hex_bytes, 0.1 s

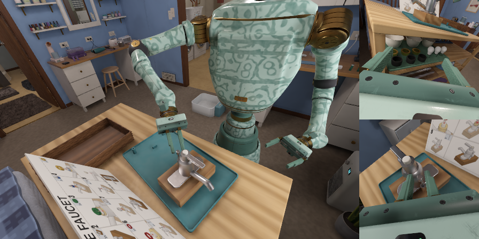R -42 426 385, 20 52 -83, -97 0 -23, 25. L 390 593 468, -94 7 -33, -34 -6 94, 110. Base. Camera 567, -5 61 79, 100 8 0

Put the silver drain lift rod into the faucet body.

800800800800800800C4F800800800800800800000800800800
